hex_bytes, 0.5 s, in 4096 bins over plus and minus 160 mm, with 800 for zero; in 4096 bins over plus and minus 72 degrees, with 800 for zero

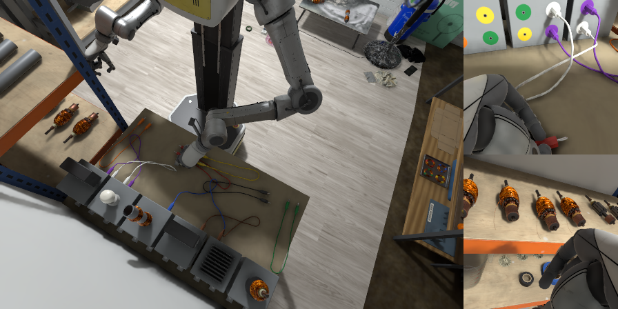R -510 873 756, 9 98 -19, -90 0 -44, 13, tips 16 30 122, 18 72 124, 7 47 80, -11 44 71. L -142 914 383, -40 84 38, 46 -17 87, 0, tips 18 -40 122, 19 -61 123, 7 -47 70, -11 -45 62. Base. Camera 1720, 7 92 39, 100 -8 0

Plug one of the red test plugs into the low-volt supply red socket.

8047FE7FF800800800DE18008008008008008008008008008008008006F68355DA834806807FFC7EF8758407DC7938588007EE7E97FF7ED7F6800800800
